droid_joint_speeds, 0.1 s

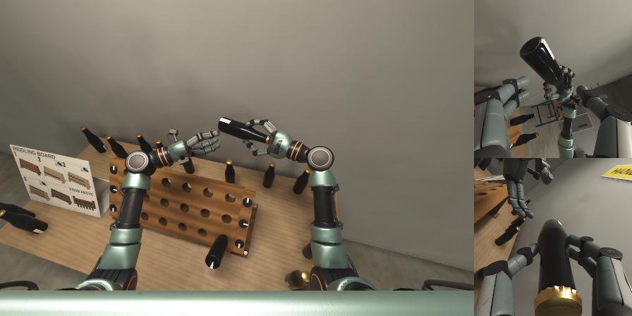R joints 8 -1 110 67 -64 -25, 569 -41 439, 56 82 -10, 46 -21 86, 42, tips 0 -30 145, 12 30 146, -12 28 146. L joints 7 10 104 93 -64 88, 542 73 440, 41 -91 4, -39 -14 91, 73, tips 0 46 145, 12 -45 147, -12 -45 147. Torso joints 867. Base. Head 0 52. Camera 130 0 862, 62 0 -78, 0 -100 0

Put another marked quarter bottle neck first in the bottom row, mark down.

[-0.05, -0.14, 0.02, 0.29, 0.23, 0.56, 0.79, 0.000, 0.000, 0.000, 0.000, 0.000, 0.000, 0.000, 0.000, 0.000, 0.17, -0.12, -0.04, -0.06, 0.15, 0.79, 0.41, 0.000, 0.000, 0.000, 0.000, 0.000, 0.000, 0.000, 0.000, 0.000, 0.000, 0.000, 0.000, 0.00, 0.00, 0.00]
